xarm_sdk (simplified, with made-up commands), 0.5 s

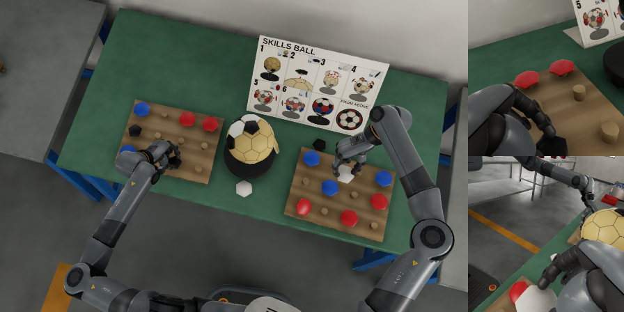R 561 -209 991, -41 -5 -91, -13 99 0, 20, tips 16 22 123, 26 72 125, 6 45 65, -13 43 58. L 569 339 830, -8 -38 -92, -100 6 6, 12, tips 16 -26 123, 25 -65 124, 6 -45 63, -14 -42 56. Base. Camera 103 66 2334, 32 5 -95, 14 -99 0
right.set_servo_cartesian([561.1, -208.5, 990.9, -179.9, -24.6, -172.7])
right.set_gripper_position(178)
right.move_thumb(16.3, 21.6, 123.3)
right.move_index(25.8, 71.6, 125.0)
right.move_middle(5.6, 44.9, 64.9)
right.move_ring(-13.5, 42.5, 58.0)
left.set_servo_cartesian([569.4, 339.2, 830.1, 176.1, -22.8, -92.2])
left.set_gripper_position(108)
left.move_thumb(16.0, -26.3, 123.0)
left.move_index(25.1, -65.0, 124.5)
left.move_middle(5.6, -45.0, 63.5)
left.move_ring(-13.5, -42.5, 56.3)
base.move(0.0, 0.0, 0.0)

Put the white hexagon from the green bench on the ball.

right.set_servo_cartesian([561.1, -208.6, 990.9, -179.9, -24.6, -172.7])
right.set_gripper_position(43)
right.move_thumb(17.3, 27.5, 122.3)
right.move_index(25.8, 66.5, 124.0)
right.move_middle(5.6, 44.9, 64.5)
right.move_ring(-13.5, 42.5, 58.1)
left.set_servo_cartesian([569.4, 339.2, 830.2, 176.1, -22.7, -92.2])
left.set_gripper_position(150)
left.move_thumb(16.7, -22.9, 124.0)
left.move_index(25.7, -69.2, 125.0)
left.move_middle(5.6, -44.0, 74.2)
left.move_ring(-13.3, -40.8, 66.2)
